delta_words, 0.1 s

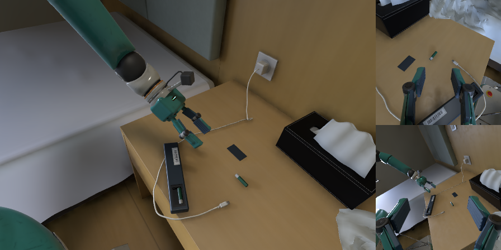R 312 213 12, -36 8 93, 86 41 30, 96. L 38 393 354, 72 58 -39, -42 -9 -90, 46. Camera 1058, 1 71 70, 100 -2 0

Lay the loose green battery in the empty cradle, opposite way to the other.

R right 0 tipaway 0 L right 39 down 23 near 14 tipaway 7 cw 12 tipleft 8 close 18
